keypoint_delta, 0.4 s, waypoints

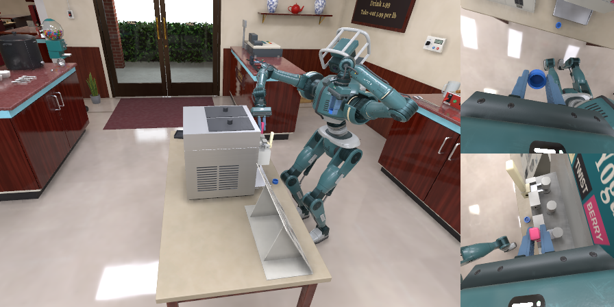R 203 647 1346, 9 80 -60, -99 0 -15, 13. L 492 448 1153, -6 100 0, -15 -1 99, 34. Base. Camera 944, 2 52 86, 100 -3 0

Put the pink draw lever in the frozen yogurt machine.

R499500500514500502490500498 L500500500505500467495500533 B500500500
